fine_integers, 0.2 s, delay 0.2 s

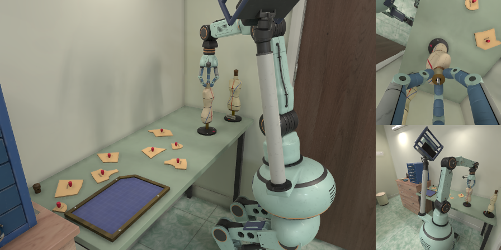R 381 -122 270, 0 0 -100, 100 -2 0, 19, tips 0 -18 147, 16 9 147, -15 9 147. Base. Camera -317 1100 631, 52 -76 -39, -83 -56 0
38141,-12229,26971,-22401,-21980,-12,1942,0,-1780,14651,1560,873,14664,-1479,926,14670,0,0,0

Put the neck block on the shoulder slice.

38143,-12228,27202,-22402,-21980,-12,2655,0,-2256,14657,1931,1133,14690,-1927,1092,14697,6,-5,0
